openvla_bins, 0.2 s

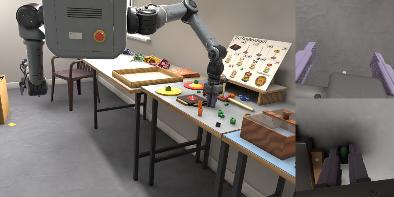R 351 36 1445, -4 95 32, 66 27 -70, 17. L -755 -31 1689, -16 85 51, 99 12 12, 94. Base. Camera 1300, 4 -95 -32

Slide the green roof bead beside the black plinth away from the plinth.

132 120 125 135 116 120 0 128 128 128 128 128 128 255 128 128 128
